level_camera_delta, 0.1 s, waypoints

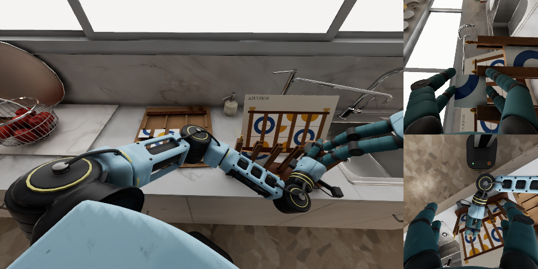R 305 225 117, 0 100 0, -85 0 52, 112, tips 19 -66 131, 19 66 131, -19 66 131, -19 -66 131. L 397 387 261, 73 -1 68, 3 100 -1, 50, tips 18 33 131, 19 -33 131, -19 -35 131, -19 35 131. Base. Head 32 49. Camera 1531, 0 75 66, 100 0 0

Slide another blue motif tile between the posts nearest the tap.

R500500500500500500500i500500500m500500500 L502506500500500503500t500500500i500500500m500527493r500471492 B500500500 E498500
